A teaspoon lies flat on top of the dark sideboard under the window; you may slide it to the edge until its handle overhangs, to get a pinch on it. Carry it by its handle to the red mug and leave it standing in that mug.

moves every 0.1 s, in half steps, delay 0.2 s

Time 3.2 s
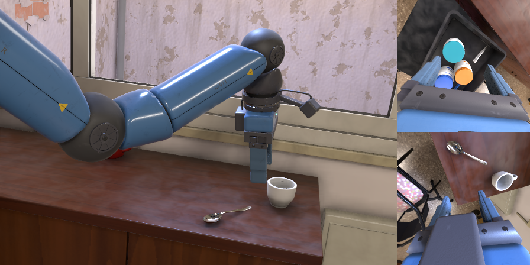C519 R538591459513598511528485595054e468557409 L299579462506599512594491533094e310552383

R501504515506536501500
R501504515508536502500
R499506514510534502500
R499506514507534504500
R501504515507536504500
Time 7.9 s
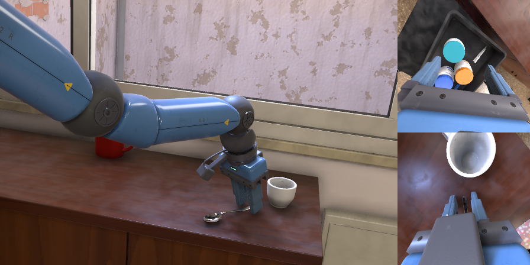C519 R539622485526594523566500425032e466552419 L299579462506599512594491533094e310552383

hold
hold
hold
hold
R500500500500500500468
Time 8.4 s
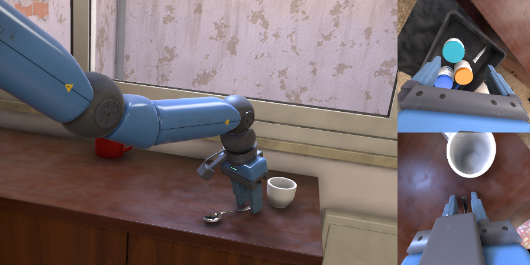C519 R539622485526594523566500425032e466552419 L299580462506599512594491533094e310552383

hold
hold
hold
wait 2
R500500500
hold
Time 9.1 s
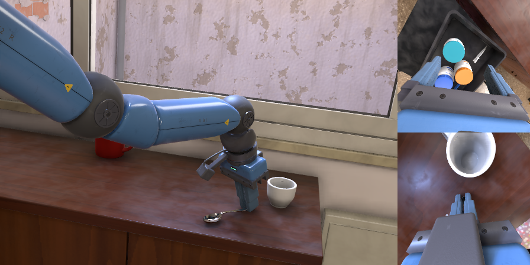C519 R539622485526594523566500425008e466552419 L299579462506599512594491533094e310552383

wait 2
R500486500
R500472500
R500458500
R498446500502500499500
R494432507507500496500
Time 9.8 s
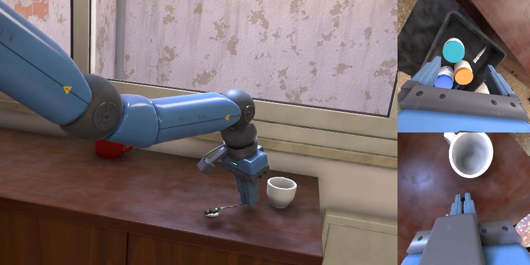C519 R539618485526594523566500425007e465553418 L299580462505599512594491533094e310552383

R486424515514498493500
R475420529521498489500
R462420540526498486500
R449426551528498484500
R441434558531498483500
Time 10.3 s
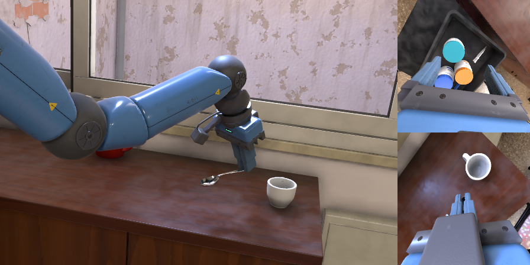C519 R535598489532588535567505426007e460560415 L299579462505599512594491533094e310552383

R436440561531498483500
R434448562531496483500
R431454564531496483500
R429458565530498485500
R426462567530498485500
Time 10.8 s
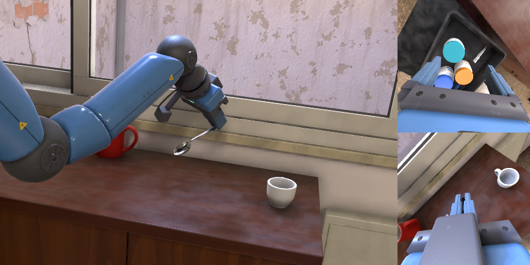C519 R518581506544568559570515430007e447569413 L299580462505599512594491533094e310552383

R426464567531496483500
R425470564531496483500
R425472564530496485500
R424476566530496485500
R424476566531498483500
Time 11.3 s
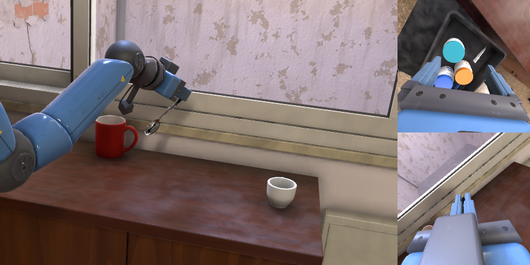C519 R497571524551541576575523438007e435574412 L299580462505599512594491533094e310552383

R423480564529498482500
R423482562528496484500
R432486554526496488500
R442490546521496489500
R449492539519496490500
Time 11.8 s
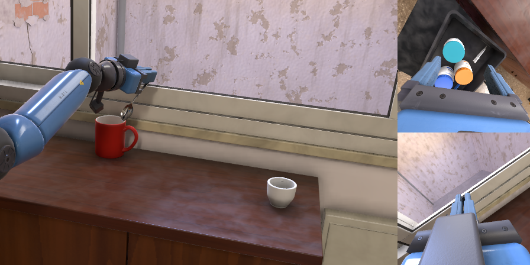C519 R476566542552510585580527447007e426573416 L299580462505599512594491533094e310552383

R457494533512498495500
R470496524505500497500
R487496511
hold
hold
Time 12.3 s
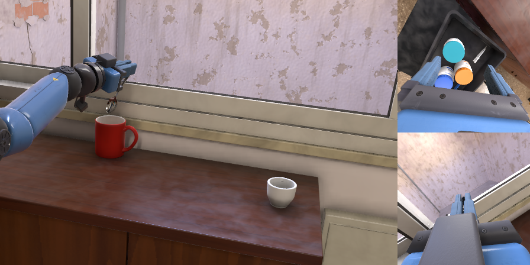C519 R464564552551497586583528452007e422570422 L299580462506599512594491533094e310552383

hold
R500500498
R499508498
R497526497
R495548497502500500500
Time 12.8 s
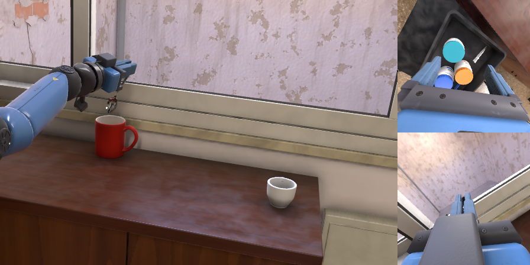C519 R464564552551497586583528452007e422570422 L299579462506599512594491533094e310552383

R495568497
R494576499
R494570499
R496558499500500502500
R499544498
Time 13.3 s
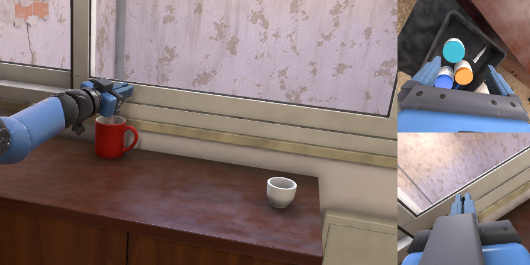C519 R463581551551496586583528452007e421570422 L299579462506599512594491533094e310552383

R500530498
R502524500
R502518500
hold
R500504500
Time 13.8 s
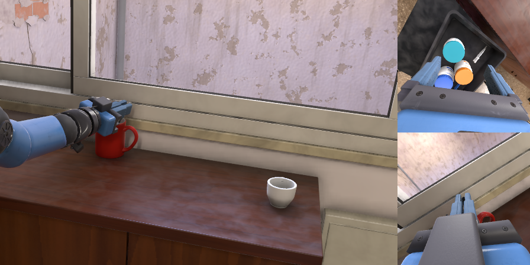C519 R463591551551496586583529452007e421568425 L299579462506599512594491533094e310552383

hold
hold
R498504500500500500532
hold
hold
R500502498
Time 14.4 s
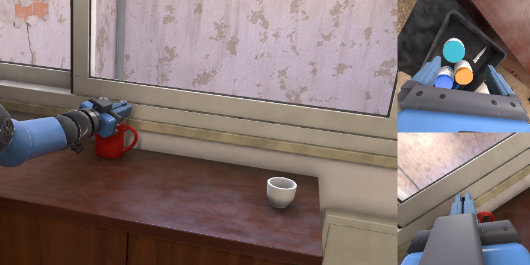C519 R463592551551496586583529452007e422567426 L299579462506599512594491533094e310552383

hold
hold
R500498500
hold
R497496495
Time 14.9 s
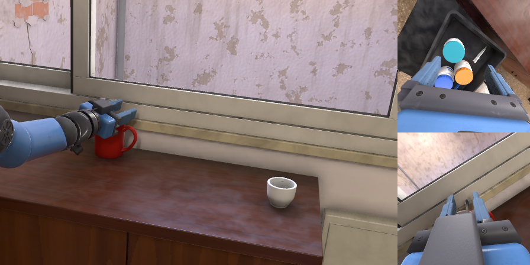C519 R463592551551496586583529452039e421568426 L299580462506599512594491533094e310552383

R490490483
R481484469500500500540
R472474452500500500540
R466466443500500498540
R465462440500500498540
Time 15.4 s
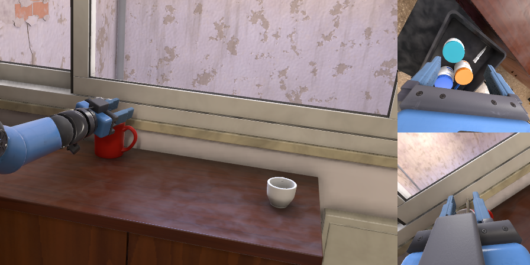C519 R460590547551497586583529452039e420571420 L299580463506599512594491533094e310552383

R470464445500500500539
R477470459
R485480476
hold
R500498498
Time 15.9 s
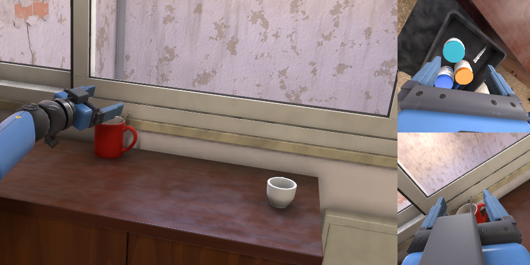C519 R452581533551497586583529452089e416580402 L299579462506599512594491533094e310552383

hold
hold
hold
hold
hold
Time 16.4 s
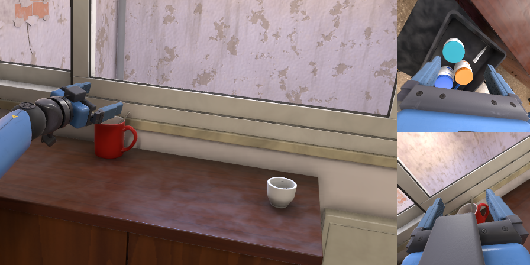C519 R451580531551497586583529452094e416581401 L299580462506599512594491533094e310552383

hold
hold
hold
hold
hold
